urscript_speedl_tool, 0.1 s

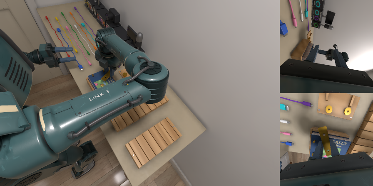R -77 562 453, 0 100 0, 86 0 -51, 23. L -265 530 521, 97 -2 25, -3 -100 4, 50. Base. Camera 665, 12 85 52, 99 -14 0

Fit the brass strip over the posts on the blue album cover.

speedl(in_tool([-0.078, -0.040, 0.001, 0.02, -0.03, 0.69]), a=5) # right
rq_move(255) # right
speedl(in_tool([0.000, 0.000, 0.000, 0.00, 0.00, 0.00]), a=5) # left
rq_move(140) # left
set_base([0.000, 0.000, 0.00])
